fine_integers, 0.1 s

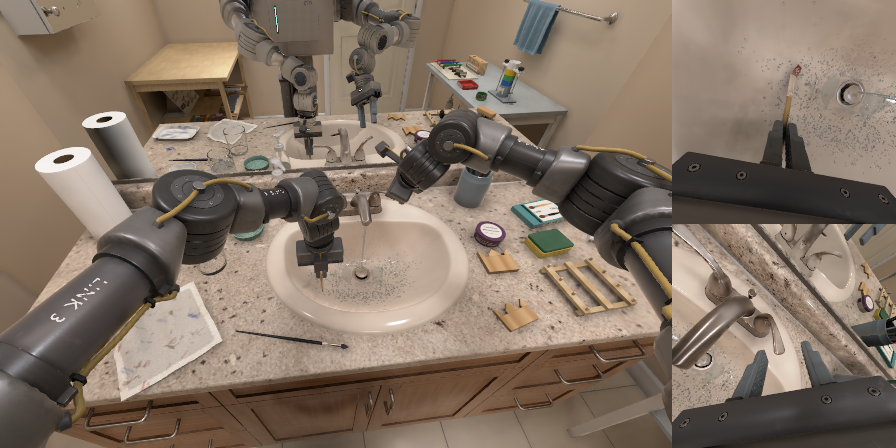R 729 -212 1001, 67 0 -74, 63 -52 57, 45. L 596 -4 824, 7 0 -100, 3 -100 0, 6. Base. Head -5 44. Camera 132 -7 1462, 71 -6 -70, -8 -100 0
72936,-21236,100060,23061,12879,8844,4512,59649,-384,82376,31371,531,1053,606,0,0,0,-792,7759

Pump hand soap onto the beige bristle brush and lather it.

72921,-21205,100082,23058,12880,8846,4512,60123,366,82755,31376,549,1143,0,-1,0,1,-788,7759
